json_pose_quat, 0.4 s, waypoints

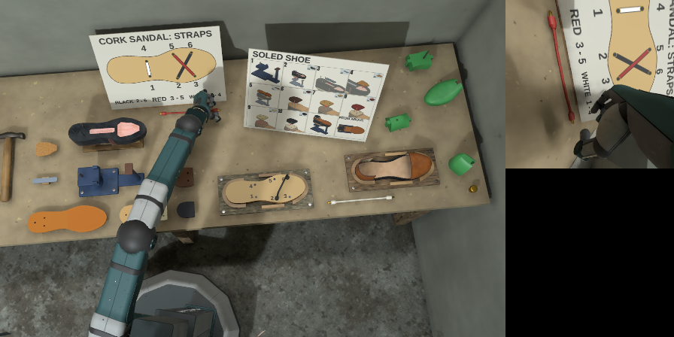R -94 -802 46, -51 -27 -82, 46 -89 0, 23, tips 16 21 106, 16 73 108, 6 43 74. Base. Camera -309 -195 1482, 4 -28 -96, -99 -15 0
{"arm": {"position": [-0.094, -0.802, 0.046], "rotation": [0.071, 0.926, 0.229, -0.293], "gripper": 0.023, "thumb": [0.016, 0.021, 0.106], "index": [0.016, 0.073, 0.108], "middle": [0.006, 0.043, 0.074]}, "base": [0.000, 0.000, 0.000]}

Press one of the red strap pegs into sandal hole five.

{"arm": {"position": [-0.097, -0.805, 0.044], "rotation": [0.073, 0.926, 0.226, -0.294], "gripper": 0.022, "thumb": [0.016, 0.020, 0.106]}}
